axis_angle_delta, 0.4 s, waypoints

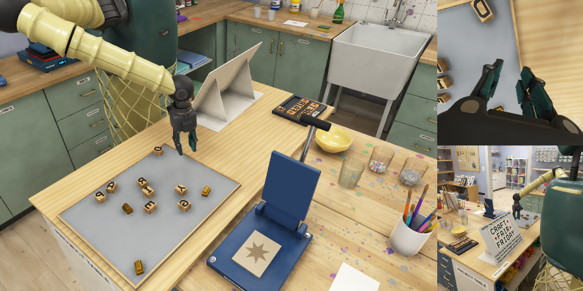R 643 -328 88, 0 0 -100, 43 90 0, 38. Base. Camera 1296 -905 770, -51 60 -62, 76 65 0

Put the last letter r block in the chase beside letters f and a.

position: -1.9 -12.3 -0.2; rotation: -0.04 0.00 1.00 15.1
base: 0.0 0.0 0.0
